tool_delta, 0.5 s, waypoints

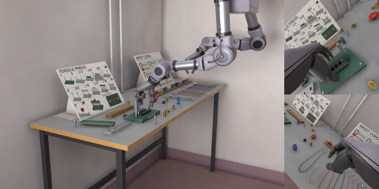R 324 315 2018, -4 99 -14, -97 0 26, 7, tips 15 31 124, 22 62 126, 5 43 74, -11 40 66, -27 37 59. L 21 419 1579, 1 100 0, 81 0 -59, 56, tips 15 -11 124, 24 -82 125, 5 -82 126, -11 -41 63, -27 -39 57. Base. Camera 496, 0 23 97, 100 0 0

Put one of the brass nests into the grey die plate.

R500500500500500500499t500500500i499499500m500500500r500500499l500500499 L513516486499502510501t500500500i500500500m500501500r500500502l500501502 B500500500
